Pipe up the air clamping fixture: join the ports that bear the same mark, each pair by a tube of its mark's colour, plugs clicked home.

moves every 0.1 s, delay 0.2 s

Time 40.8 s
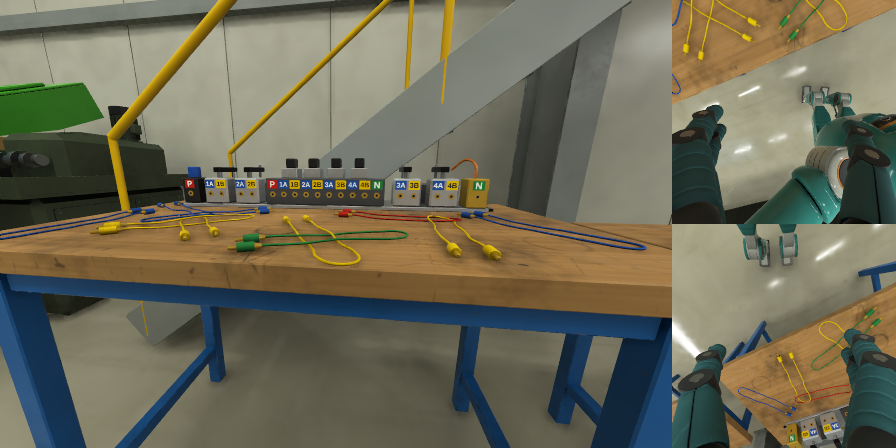C513 R522460288500600501416499554126t500425646i512574647m488574647e579415242 L441447303501600500585500447126t500575645i512426647m488426647e383422268 E532513

hold
R500497500e501504504 L500497499e498502506
R499489499501500500500e502507510 L499490499501500500500e495502515
R499481499501500499500e501504511 L499482499e494495518
R499475499501500499500e498498509 L499476498501500499500e496485512
R499471498e495493506 L499472498e498479506
R499474498501500500500e495490502 L499475498e498478504
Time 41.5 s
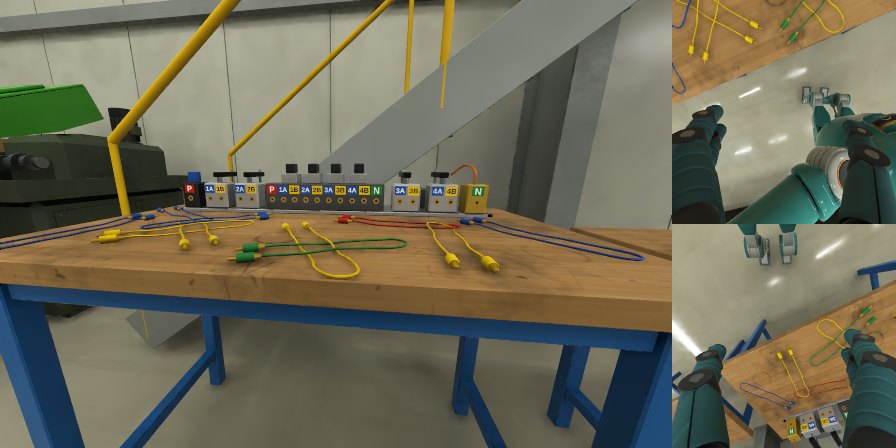C513 R521459287500600502416499554126t500425646i512574647m488574647e579422244 L440447301501600502585500447126t500575645i512426647m488426647e382427272 E532513

R499477499e495488499 L499478499500500500500e497478503
R500477500e493486497 L500478499e497478503
R500479500e492486495 L500479500e497478502
R500482500e491489494 L500481501e498475497
R500486501e490492494 L501484502e498469488
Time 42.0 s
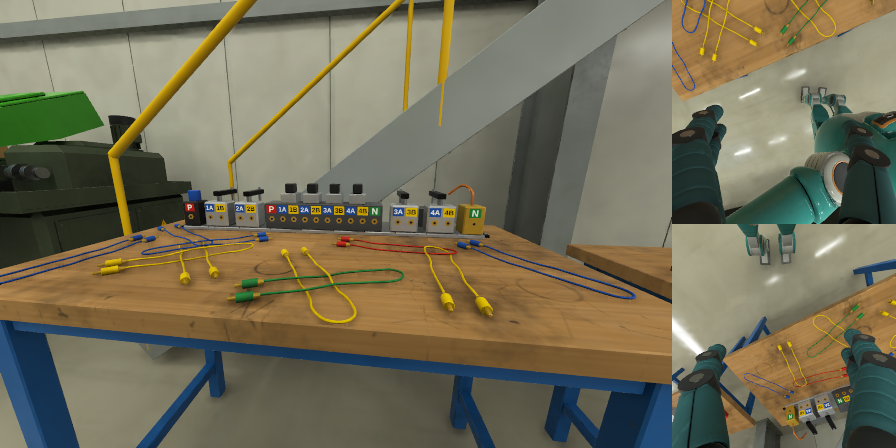C513 R520459285501600503416499554126t500425646i512574647m488574647e575432243 L439448299502600502585500447126t500575645i512426647m488426647e379431273 E532513

R502493503499500501500e490498493 L503491503499500501500e500465481
R503502505498500501500e494507499 L504500505498500501500
R502505504e498510504
Re501508505
hold
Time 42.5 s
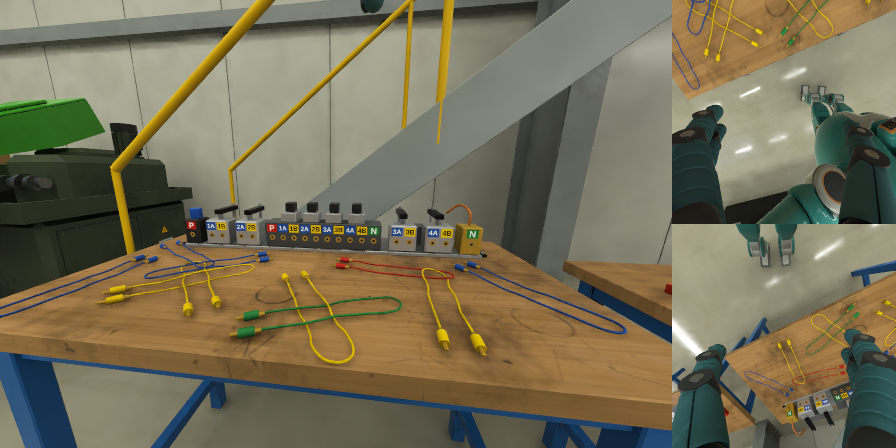C513 R520469285500600501416499554126t500425646i512574647m488574647e570442240 L439456300500600500585500447126t500575645i512426647m488426647e379428266 E532513

R499496498
R500499498500500500500 E499501
L500500500 E484516
E455543
E423573
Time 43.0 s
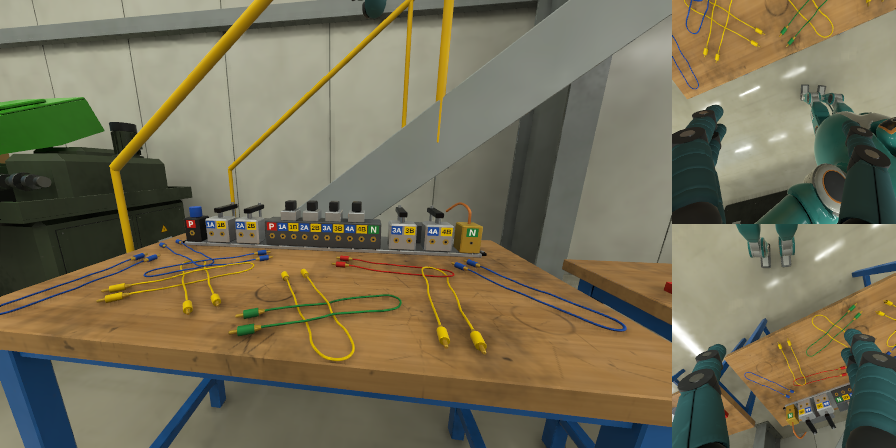C513 R520468285500600501415499553126t500425646i512574647m488574647e570443241 L439455300501600500585500447126t500575645i512426647m488426647e379428267 E531513

E402594
E400596
E419578
E451547
hold
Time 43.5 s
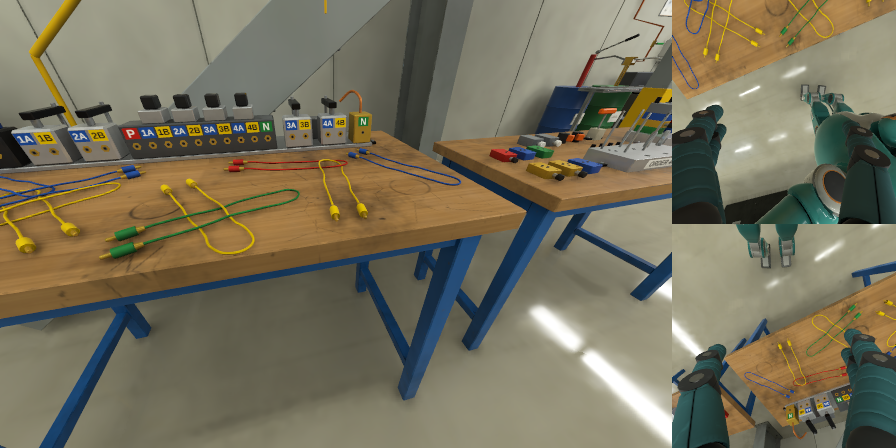C539 R489455291499600501400499510126t500425646i512574647m488574647e554431274 L410443267500600501600500491126t500575645i512426647m488426647e372415211 E505539

hold
hold
hold
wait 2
R500497500t500506500i500494500m500494500 L500497500t500494500i500506500m500506500
R500495500t500512500i500488500m500488500e501491497 L500495500t500488500i500512500m500512500e505493496
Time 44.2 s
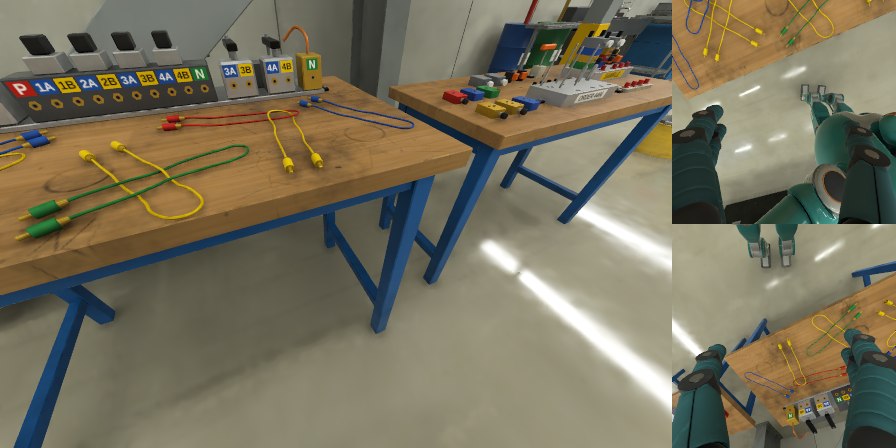C543 R483453291499600501400499502126t500425646i512574647m488574647e550429280 L407441261500600501600500499126t500575645i512426647m488426647e373414202 E500543

R500496499t500511500i500489500m500489500 Lt500489500i500512500m500512500
Rt500509499i500490499m500490499 Lt500490500i500511500m500511500
Rt500507500i500489500m500489500 L500500500t500493500i500511500m500511500
Rt500506500i500489500m500489500 Lt500494500i500511500m500511500
Rt500506500i500488500m500488500 Lt500495500i500511500m500511500
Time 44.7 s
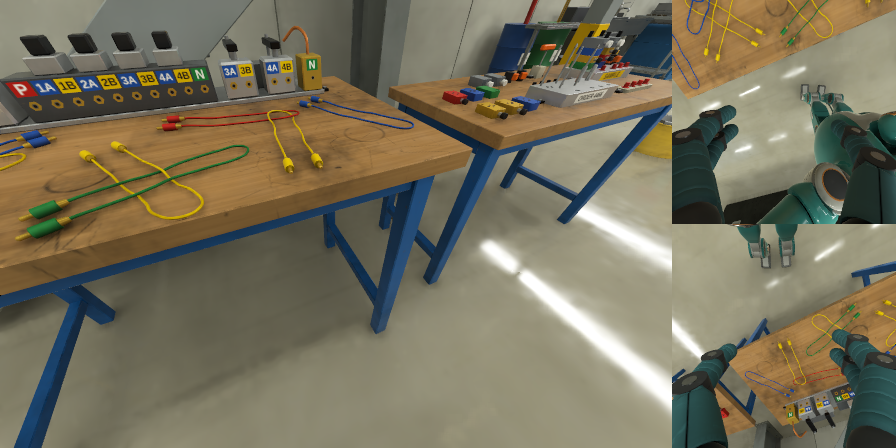C543 R483452291499600501400499502102t500439646i512559647m488559647e550427279 L407440261500600501600500499102t500561646i512441647m488441647e374412201 E500543

Rt500507500i500489500m500489500 Lt500494500i500511500m500511500
R500500500t500507500i500489500m500489500 Lt500493500i500511500m500511500
R503504504501503500500t500508500i500488500m500488500 Lt500491500i500511500m500511500
R510512510502508501500t500509500i500488500m500488500 Lt500491500i500512500m500512500
R519520517502513501500t500509500i500488500m500488500e525507504 Lt500491500i500512500m500512500
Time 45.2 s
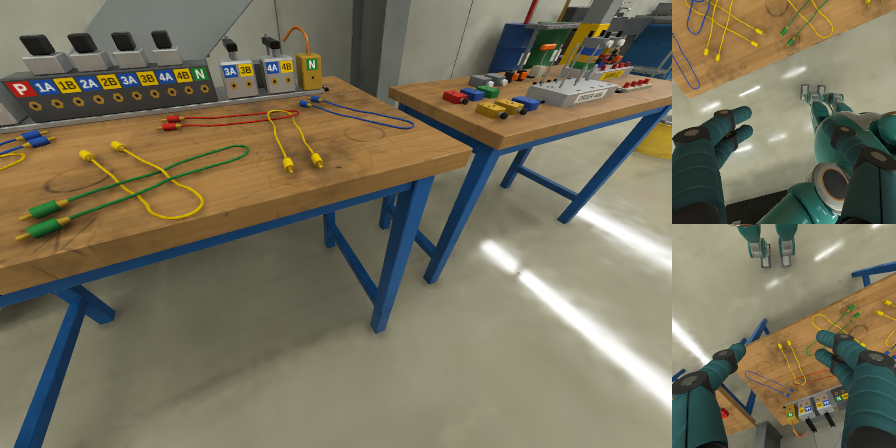C543 R484452291499600501400499502075t500449646i512542647m488542647e550427279 L407440261500600501600500499076t500551646i512458647m488458647e374412201 E500543

R527529522503518501500t500509500i500488500m500488500e534508503 Lt500491500i500512500m500512500
R535538524503522501500t500510500i500488500m500488500e542513502 Lt500491500i500513500m500513500
R542546523503524501500t500512500i500494500m500494500e549517500 Lt500489500i500506500m500506500
R549554519502526501500t500512500i500495500m500495500e553519496 Lt500488500i500505500m500505500
R553559511501527501500t500513500e556520491 Lt500487500
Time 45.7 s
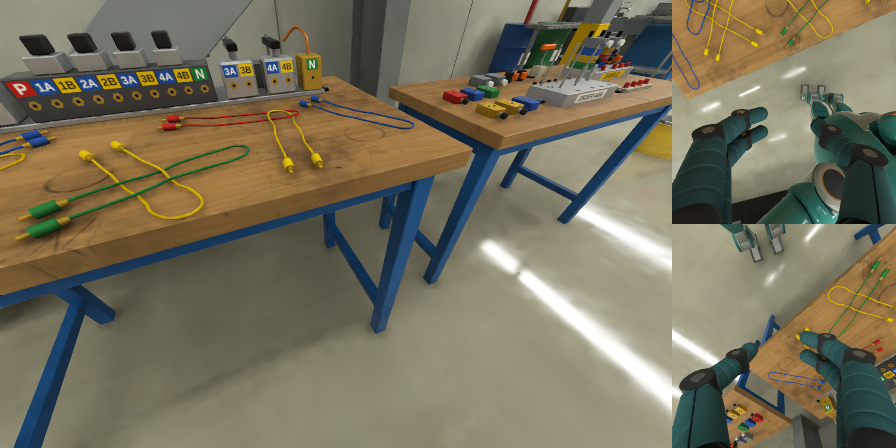C543 R500471303499600507407496538040t500465646i512523647m488523647e570433280 L407440261501600501600499499042t500536646i512477647m488477647e374412201 E500543

R555560502500526501500t500508498i500492498m500492498e555519486 Lt500496499i500505499m500505499
R554561493498525501500t500503500i500499500m500499500e551519482 Lt500486495i500512496m500512496
R550556485497523501500t500502500e546516479 Lt500495499i500502499m500502499
R543548479496520500500e539512479 Lt500489497i500506498m500506498
R535540477496516500500e530510481 Lt500503502i500494502m500494502
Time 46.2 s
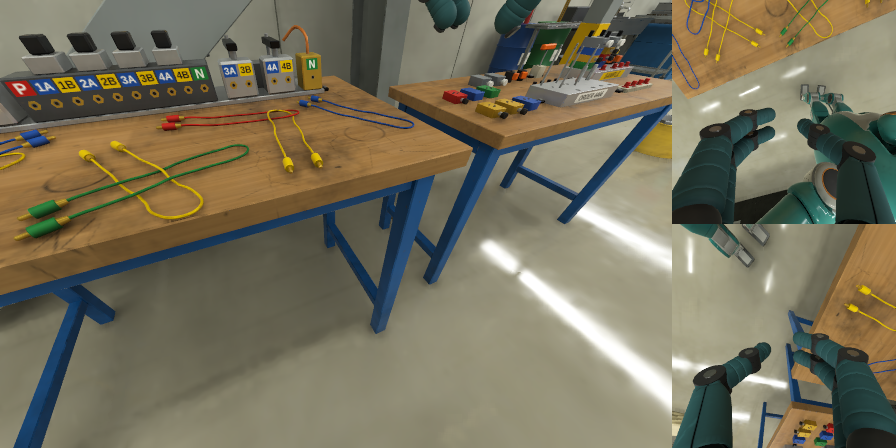C543 R527501304500600506433495574025t500477645i512518646m488518646e594442274 L407440261501600501600499499018t500520644i512485645m488485645e374412201 E500543

R526529480496512501500e523506483
R516518486497508501500 Lt500505502
R507509493498504500500
hold
R500499500
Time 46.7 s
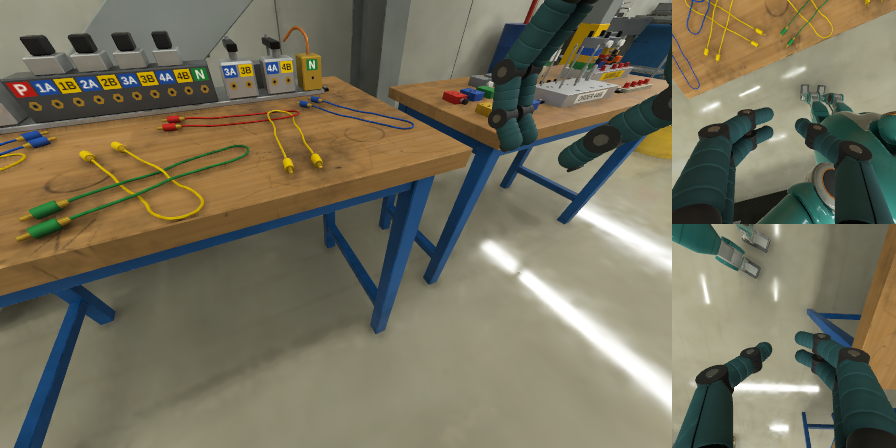C543 R542518293500600500453500588025t500478646i512520647m488520647e610447264 L407440261500600501600500499024t500521645i512480647m488480647e374412201 E500543

hold
hold
R500500500
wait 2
L500500500501500499500
L500501500501499498500
L500501500501499498500e498503498
